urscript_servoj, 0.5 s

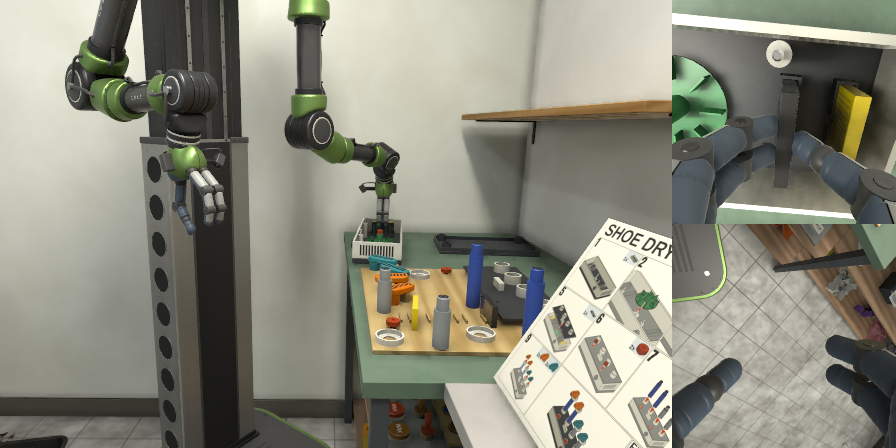R joints -1 -46 139 0 -111 1, 199 -219 217, 37 0 -93, 93 0 37, 60, tips 0 -39 145, 12 38 146, -12 38 146. L joints 86 -7 90 -27 -52 -135, 67 602 75, 1 -2 -100, -51 86 -2, 7, tips 0 13 145, 12 -11 147, -12 -11 147. Torso joints 817. Base. Camera 932 -730 396, -61 76 -21, 78 63 1
servoj([-0.0137, -0.7983, 2.4232, 0.0051, -1.9430, 0.0144]) # right
rq_move(134) # right
set_thumb([0.000, -0.039, 0.145]) # right
set_index([0.012, 0.038, 0.146]) # right
set_middle([-0.012, 0.038, 0.146]) # right
servoj([1.5058, -0.1265, 1.5660, -0.4672, -0.9108, -2.3497]) # left
rq_move(241) # left
set_thumb([0.000, 0.013, 0.145]) # left
set_index([0.012, -0.011, 0.147]) # left
set_middle([-0.012, -0.011, 0.147]) # left
set_torso([0.817])
set_base([0.000, 0.000, 0.0000])

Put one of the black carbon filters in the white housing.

servoj([-0.0153, -0.7983, 2.4234, 0.0056, -1.9432, 0.0161]) # right
set_thumb([0.000, -0.040, 0.145]) # right
set_index([0.012, 0.037, 0.146]) # right
set_middle([-0.012, 0.037, 0.146]) # right
servoj([1.5064, -0.1213, 1.5373, -0.4752, -0.8898, -2.3368]) # left
rq_move(255) # left
set_thumb([0.000, 0.006, 0.142]) # left
set_index([0.012, -0.005, 0.144]) # left
set_middle([-0.012, -0.004, 0.144]) # left
set_base([0.000, 0.000, -0.0001])
